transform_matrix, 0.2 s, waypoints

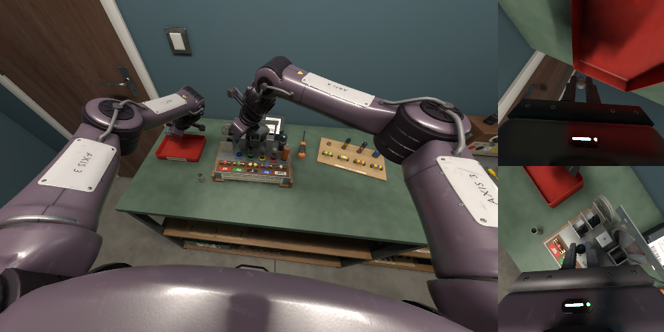R 591 107 173, 23 40 -89, 87 -50 0, 17. L 688 440 77, 24 70 -68, -94 -1 -35, 17. Base. Camera 132 11 608, 60 6 -80, 11 -99 0
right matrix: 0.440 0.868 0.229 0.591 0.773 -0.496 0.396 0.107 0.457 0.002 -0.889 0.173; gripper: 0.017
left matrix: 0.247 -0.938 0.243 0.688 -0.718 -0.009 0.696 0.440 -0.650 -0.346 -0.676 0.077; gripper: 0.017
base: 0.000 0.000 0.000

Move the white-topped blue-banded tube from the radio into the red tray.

right matrix: 0.438 0.869 0.231 0.591 0.771 -0.496 0.399 0.107 0.461 0.004 -0.887 0.140; gripper: 0.000
left matrix: 0.249 -0.937 0.244 0.688 -0.717 -0.009 0.697 0.439 -0.651 -0.348 -0.675 0.077; gripper: 0.000
